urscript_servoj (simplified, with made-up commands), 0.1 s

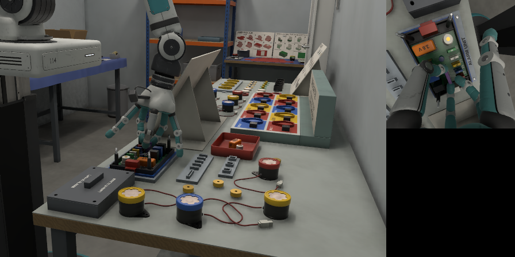R joints -3 34 127 -15 32 -90, 407 -13 857, -21 -15 -97, -30 95 -8, 27, tips 0 -22 146, 95 -31 143, 10 14 143, -15 20 146, -90 -29 145. Torso joints 734. Base. Camera 758 -904 1168, -24 93 -28, 97 26 4
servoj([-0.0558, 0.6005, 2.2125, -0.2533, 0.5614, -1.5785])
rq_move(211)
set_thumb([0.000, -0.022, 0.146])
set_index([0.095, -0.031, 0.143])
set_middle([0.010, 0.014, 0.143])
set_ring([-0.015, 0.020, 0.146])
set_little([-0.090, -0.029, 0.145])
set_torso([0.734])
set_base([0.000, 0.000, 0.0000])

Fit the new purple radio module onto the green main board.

servoj([-0.0568, 0.6084, 2.2107, -0.2588, 0.5549, -1.5798])
rq_move(235)
set_thumb([0.000, -0.015, 0.143])
set_index([0.100, -0.032, 0.140])
set_ring([-0.011, 0.011, 0.142])
set_little([-0.090, -0.030, 0.145])
